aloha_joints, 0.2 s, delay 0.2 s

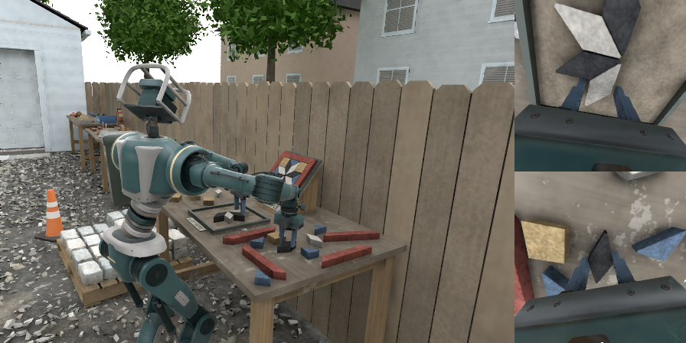R joints 98 86 -116 112 -96 73 16, 356 -426 35, 0 0 -100, 18 -98 0, 40. L joints 87 4 -101 77 -91 79 -121, 463 -45 46, 1 0 -100, 26 97 0, 50. Torso joints 381. Base. Camera -683 -1189 623, 72 65 -23, 68 -74 3
[1.511, 0.073, -1.757, 1.352, -1.595, 1.372, -2.114, 0.45, 1.706, 1.501, -2.021, 1.949, -1.679, 1.269, 0.284, 0.36, 0.381, 0.000, 0.000, 0.000]

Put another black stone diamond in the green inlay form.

[1.542, 0.102, -1.736, 1.376, -1.572, 1.399, -2.090, 0.45, 1.742, 1.511, -1.974, 1.976, -1.653, 1.346, 0.290, 0.31, 0.381, 0.000, 0.000, 0.000]
